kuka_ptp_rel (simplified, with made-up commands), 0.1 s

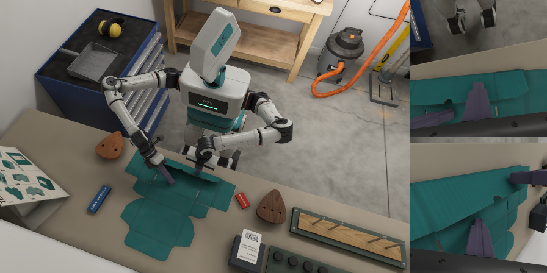R joints 112 41 -110 100 -61 42 -110, 532 -41 16, 25 62 -74, 28 69 67, 0. L joints 124 24 -110 93 -56 79 -120, 451 64 47, 1 -12 -99, 2 99 -12, 0. Torso joints 215. Base. Camera 908 228 1151, -50 -15 -85, -33 94 3

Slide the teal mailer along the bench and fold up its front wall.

R: PTP_REL {A1 -0.09, A2 -0.09, A3 0.04, A4 -0.21, A5 0.11, A6 0.08, A7 -0.14}
R: GRIP(0.1)
L: PTP_REL {A1 -0.76, A2 0.34, A3 -0.08, A4 -0.07, A5 -0.39, A6 -0.72, A7 -0.53}
